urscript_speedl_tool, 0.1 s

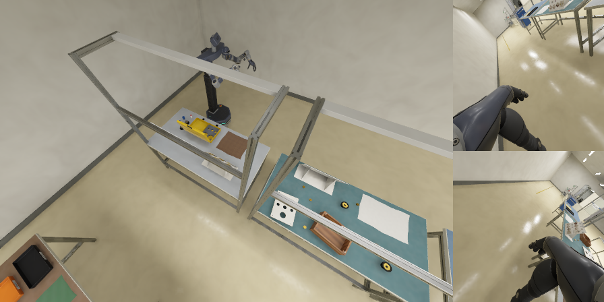R 184 1302 1857, 0 100 0, 91 0 -40, 96, tips 15 -12 123, 21 106 124, 4 106 125, -13 107 122, -28 104 102. L 350 1373 2300, 0 100 0, -83 0 56, 96, tips 15 12 123, 21 -106 124, 4 -106 125, -13 -107 122, -28 -104 102. Base. Camera 2501, -2 86 52, 100 3 0

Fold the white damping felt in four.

speedl(in_tool([0.000, 0.000, 0.000, 0.00, 0.00, 0.00]), a=5) # right
rq_move(0) # right
set_thumb([0.000, 0.000, 0.000]) # right
set_index([0.000, 0.000, 0.000]) # right
set_middle([0.000, 0.000, 0.000]) # right
set_ring([0.000, 0.000, 0.000]) # right
set_little([0.000, 0.000, 0.000]) # right
speedl(in_tool([0.000, 0.000, 0.000, 0.00, 0.00, 0.00]), a=5) # left
rq_move(0) # left
set_thumb([0.000, 0.000, 0.000]) # left
set_index([0.000, 0.000, 0.000]) # left
set_middle([0.000, 0.000, 0.000]) # left
set_ring([0.000, 0.000, 0.000]) # left
set_little([0.000, 0.000, 0.000]) # left
set_base([0.052, 0.006, 0.00])
